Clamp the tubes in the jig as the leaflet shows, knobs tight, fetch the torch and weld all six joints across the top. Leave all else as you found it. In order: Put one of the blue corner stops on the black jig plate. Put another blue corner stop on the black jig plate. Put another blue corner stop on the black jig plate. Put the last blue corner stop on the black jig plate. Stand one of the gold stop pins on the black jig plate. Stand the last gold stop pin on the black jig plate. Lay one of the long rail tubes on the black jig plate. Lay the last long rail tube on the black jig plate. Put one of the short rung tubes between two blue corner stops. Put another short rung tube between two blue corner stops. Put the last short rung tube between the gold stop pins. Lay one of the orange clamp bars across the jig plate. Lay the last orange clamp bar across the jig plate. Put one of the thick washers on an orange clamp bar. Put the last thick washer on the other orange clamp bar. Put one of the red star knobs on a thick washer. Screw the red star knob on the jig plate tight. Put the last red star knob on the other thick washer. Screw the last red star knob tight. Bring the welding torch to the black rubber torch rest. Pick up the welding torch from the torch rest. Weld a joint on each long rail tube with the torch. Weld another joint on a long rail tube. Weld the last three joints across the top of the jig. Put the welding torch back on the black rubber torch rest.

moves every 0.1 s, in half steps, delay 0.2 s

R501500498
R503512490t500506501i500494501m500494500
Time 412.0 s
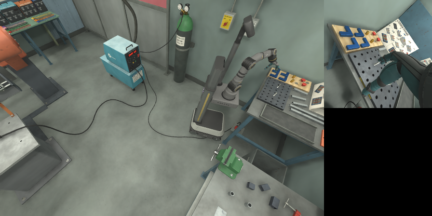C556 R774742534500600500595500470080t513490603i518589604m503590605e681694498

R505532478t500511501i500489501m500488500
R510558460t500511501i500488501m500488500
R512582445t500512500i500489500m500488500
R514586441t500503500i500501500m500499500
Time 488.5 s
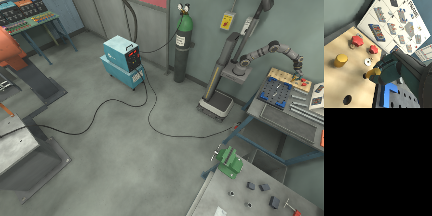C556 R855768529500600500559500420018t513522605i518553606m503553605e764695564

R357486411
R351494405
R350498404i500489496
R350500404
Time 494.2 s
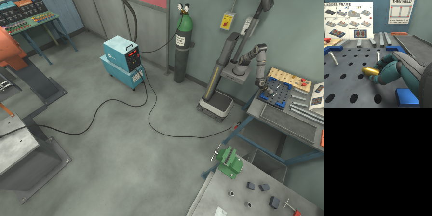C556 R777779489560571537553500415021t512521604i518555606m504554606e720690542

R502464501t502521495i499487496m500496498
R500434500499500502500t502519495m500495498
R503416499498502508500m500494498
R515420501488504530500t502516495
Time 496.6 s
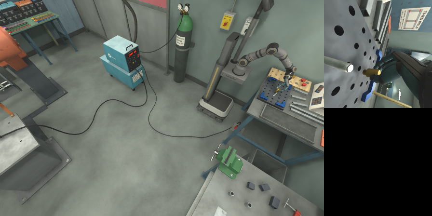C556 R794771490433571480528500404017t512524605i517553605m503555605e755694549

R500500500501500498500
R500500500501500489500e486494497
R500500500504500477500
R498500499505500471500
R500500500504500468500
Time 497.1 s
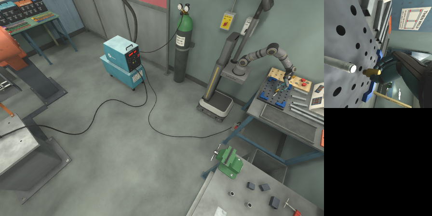C556 R794771490434573480528499404017t512524605i517553605m503555605e754694549

R500500500504500477500
hold
hold
hold
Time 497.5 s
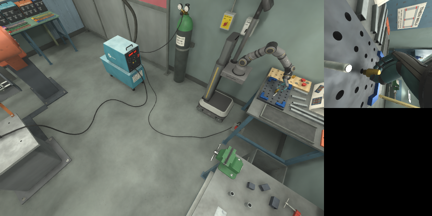C556 R795772490445581482528497404017t512524605i517553605m503555605e750691550

hold
R498500499
R498502499501500498500
R496504498
R496508498503500499500
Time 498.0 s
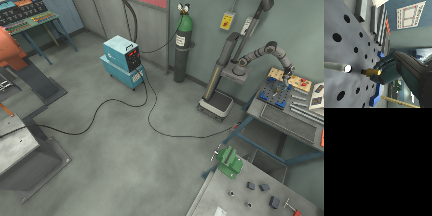C556 R795772490447583482528497404017t512524605i517553605m503555605e749691551

R498512499
R498514499
R500514500
R500516500
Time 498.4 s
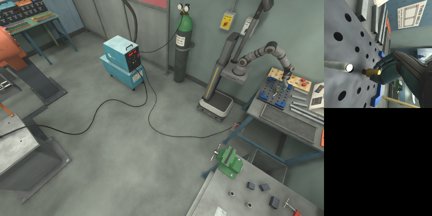C556 R794774490447583483528498404017t512524605i517553605m503555605e750691550

R500516500
R498514499
R498514499
R498510499
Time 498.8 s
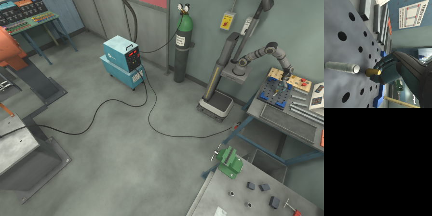C556 R794776490447583483528498404017t512524605i517553605m503555605e750692550

hold
hold
R500502500t500514496i500490497
Rt500506499i500496499m500498499
R503500499t500499500i500501500m500501500
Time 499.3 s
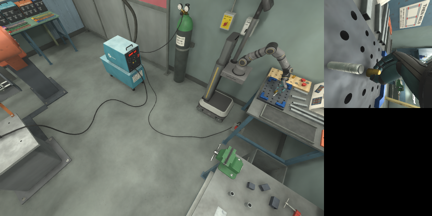C556 R794777490447583483528498404017t512524605i517553605m503555605e751692549

hold
Rt501498500i500502500m500502500
R503496499t501498500i500502500m500502500
R510478503t501496500i500505500m500505500
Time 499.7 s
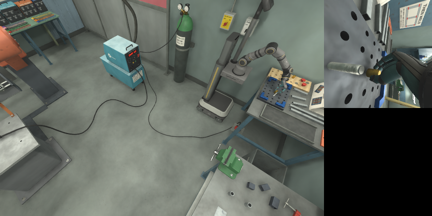C556 R795777490447583483527498404020t512522605i518554606m503556606e751692549

R520458509501498498500t500491500i500511500m500509500
R533436518502494496500t500489500i500513500m501511500
R549424531507488492500m501508500
R573438554511476488500
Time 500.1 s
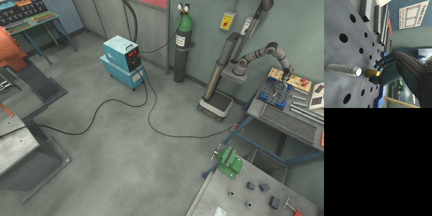C556 R796774491448584483528498404033t512517605i518561606m503563606e750691550

R597460576516466484500
R617482591520458479500
R626492599521456478500
R629496602522454476500
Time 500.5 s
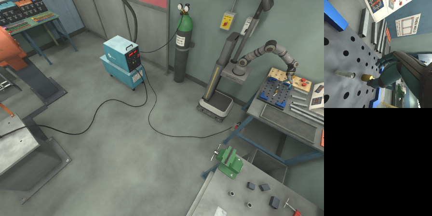C556 R806766497454587482537501407046t512510605i518569605m504569606e749689554

R629498602522454476500e522512494
R628498600522454476500
R628498600522456476500
R628500600522456476500
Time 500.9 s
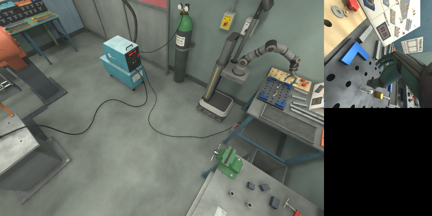C556 R826765513469593483559505419046t512510605i518569605m504569606e751690555

R630500601522454476500
R631500599522454476500
R627500597522454476500
R613510585521460478500
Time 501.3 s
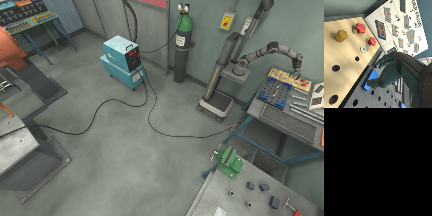C556 R849765531486598489579505438046t512510605i518569605m504569606e759695552

R593520571518466480500e548552483
R564532549512478486500
R537538527507486492500
R517530511
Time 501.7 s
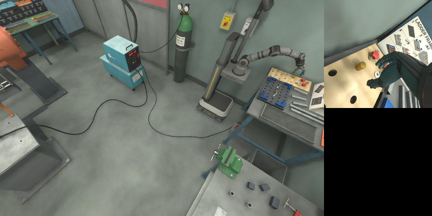C556 R865766543497600497589502455046t512510605i518569605m504569606e765701551

hold
R500508500
hold
hold
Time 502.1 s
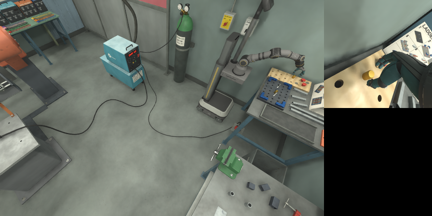C556 R870771547500600500592500460046t512510605i518569605m504569606e769705550

hold
R499514497t500504500i500497500m500497500
R499528497t500507500i500495500m500494500
R499538497
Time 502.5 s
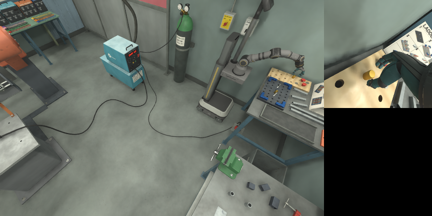C556 R870771547500600500592500460046t512510605i518569605m504569606e769705550

R499534497501502498500t500505500i500495500m500494500
R497524496t500505500i500495500m500494500
Rt500505500i500494500m500494500
R498504499t500505500i500494500m500494500
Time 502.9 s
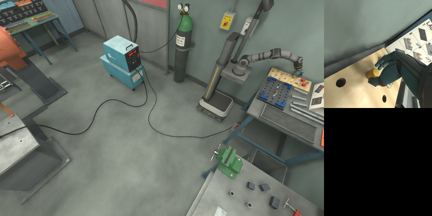C556 R870776546500600500592500460033t512516605i518563606m504562606e770707550

Rt500506500i500494500m500494500
Rt500505500i500494500m500494500
Rt500503500i500494500m500494500
Rt500503499i500498499m500498499
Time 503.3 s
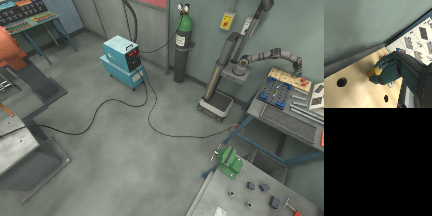C556 R870778546501600500592500460020t512522605i518556606m504554606e770707550

Rt501509497i500495498m500497498
Rt502516495i500492497m500496497
R498496499t502519494i499490497m500495498
R498482499
R498464499t501517495i499489497m500494498
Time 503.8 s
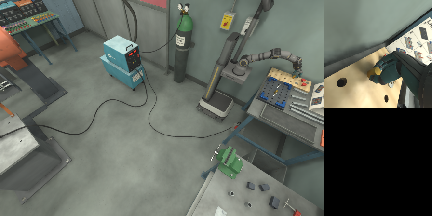C556 R870778546501600500591500460018t513524604i518554605m504553605e770707550

R496436495t501516495
R486420492
R448428474
R405450453
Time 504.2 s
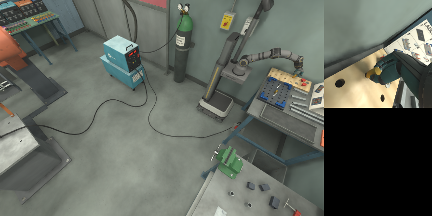C556 R870772546501600500591499460017t513524604i518554606m503553606e769706550

R366474433e385424485
R348488424
R338496421
R338500421
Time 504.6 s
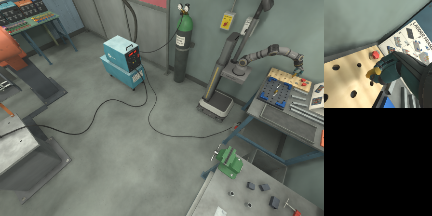C556 R853764538501600500592499460017t513524604i518554606m503553606e753694548

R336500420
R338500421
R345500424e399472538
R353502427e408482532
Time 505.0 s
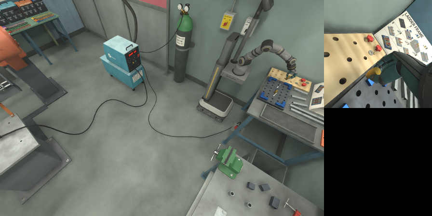C556 R832764528502600500592499460017t513524604i518554606m503553606e738687551

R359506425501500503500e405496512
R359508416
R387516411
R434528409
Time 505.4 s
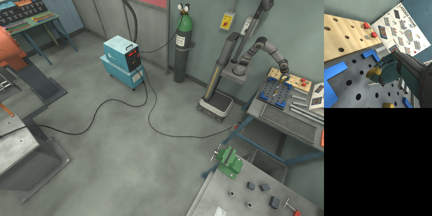C556 R806765515501600500592500460017t513524604i518554606m503553606e719684555

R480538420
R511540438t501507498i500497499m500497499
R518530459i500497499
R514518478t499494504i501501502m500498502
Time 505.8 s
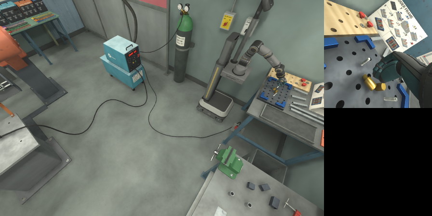C556 R799769502501600501592500460000t513537601i517545603m503547603e714688547

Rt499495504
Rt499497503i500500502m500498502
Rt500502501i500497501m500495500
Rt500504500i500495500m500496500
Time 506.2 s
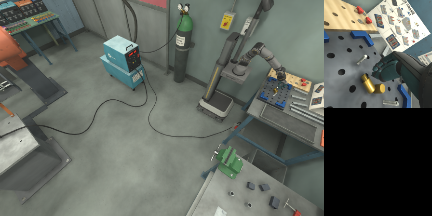C556 R801772499500600501592500460001t512533604i518547605m503546605e716689544

R498500499504502497500t500502500i500496500m500498500
R493500496514508492500t500494501i500505501m500508501
R485500494530516482500t500484501i500516501m500517501
R476502489549526470500t500480499i500519500m500521500
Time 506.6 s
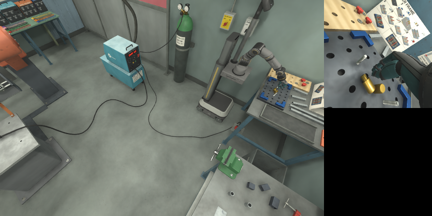C556 R800772499501600502591500459000t512534605i518545606m503544606e716689544

R470502488561532463500t500484499i500517498m500514499
R468504487565536460500m500509499
R472504489560532462500
R477504492549526470500
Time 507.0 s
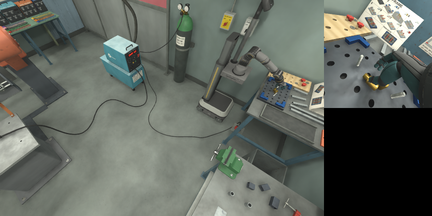C556 R797772499520594528584498445035t512515605i518563606m503563605e704697536

R485502494535518478500
R490502497
hold
hold
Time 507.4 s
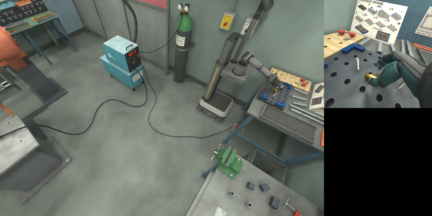C556 R795772498537582544576500435038t512514604i518565605m503565605e696705533

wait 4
R502500501
hold
hold
R501518498500502500500t500506500i500496500m500495500
R499534497
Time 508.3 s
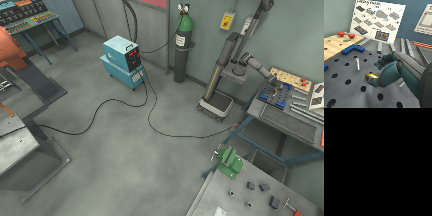C556 R794772498538581545576500435039t512514604i518565605m503565605e695706533

R499544497t500506500i500495500m500495500
R499542497t500505500i500496500m500495500
R499530497t500504500i500496500m500495500
Rt500504500i500496500m500495500
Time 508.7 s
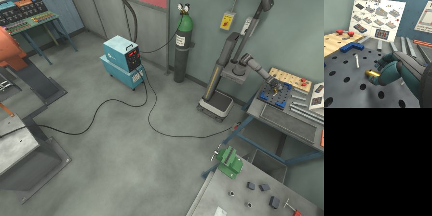C556 R794777498538581544575500434028t512520604i518561605m503560605e695707531

Rt500504500i500496500m500494500
Rt500499500i500496500m500494500
R501502498500500500500i500495500m500499500
R500502500t500505499i500498500m500498499
